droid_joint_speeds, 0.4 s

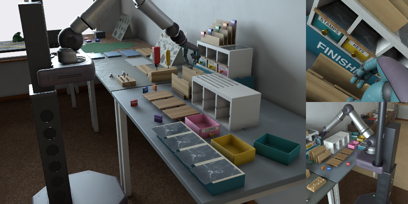R joints 6 49 12 83 -43 11 38, 715 32 185, 7 0 -100, 100 1 7, 24, tips 15 27 124, 24 67 126, 6 66 125, -10 40 66, -21 39 59. Torso joints 716. Base. Camera -107 -1519 630, 33 87 -36, 93 -36 -3

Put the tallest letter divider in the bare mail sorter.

[-0.19, 0.12, -0.29, 0.01, 0.00, -0.20, 0.15, 0.75, 0.000, 0.000, 0.000, 0.000, 0.000, 0.000, 0.000, 0.000, 0.000, 0.000, 0.000, 0.000, 0.000, 0.000, 0.000, 0.000, 0.000, 0.000, 0.000]
